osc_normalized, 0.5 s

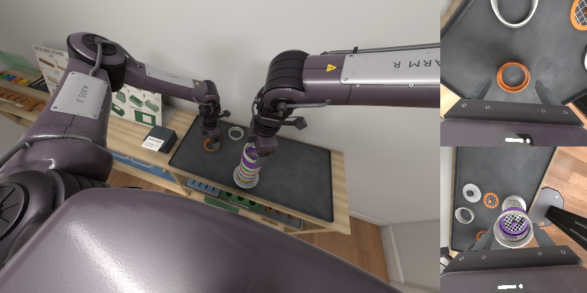R 403 0 239, 0 0 -100, -91 -42 0, 79. L 505 214 60, 0 0 -100, -71 -71 0, 95. Base. Camera 122 25 671, 50 19 -85, 35 -94 0

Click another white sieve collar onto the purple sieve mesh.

[-0.011, -0.005, -0.130, 0.000, 0.000, 0.000, -0.29, 0.000, -0.005, -0.187, 0.000, 0.000, 0.000, -0.73, 0.000, 0.000, 0.000]
